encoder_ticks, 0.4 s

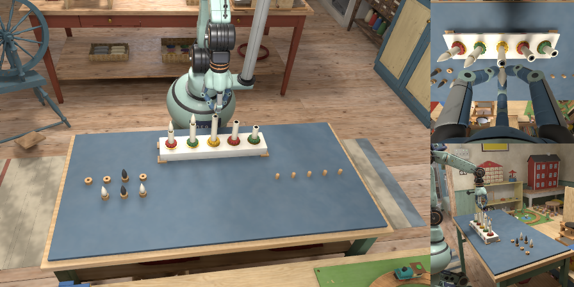R joints 3 -15 119 1 65 -63, 303 -13 221, 1 1 -100, 51 86 1, 13, tips 0 -14 146, 13 7 145, -13 7 146. Torso joints 162. Base. Camera 1191 -202 913, -71 16 -69, 16 99 6
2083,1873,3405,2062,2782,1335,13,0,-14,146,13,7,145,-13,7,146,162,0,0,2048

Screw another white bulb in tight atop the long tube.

2086,1873,3410,2065,2779,1331,0,0,-6,142,3,0,140,-2,2,140,162,0,0,2048
